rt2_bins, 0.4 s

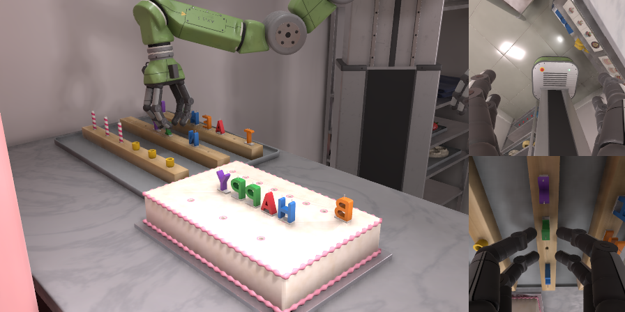R 200 -581 72, 13 12 -98, -69 73 0, 24, tips 18 -20 146, 18 20 146, -18 19 147, -18 -19 147. L 378 87 159, 0 0 -100, 0 -100 0, 126, tips 18 74 147, 18 -74 147, -18 -74 147, -18 74 147. Base. Camera 1308 -376 414, -93 -5 -36, -4 100 -1

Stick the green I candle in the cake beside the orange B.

0 128 128 128 128 128 128 247 128 136 128 128 120 128 128 128 128 128 128 128 128 128 128 128 128 128 0 128 128 128 128 128 128 128 128 128 128 128 128 128 128 128
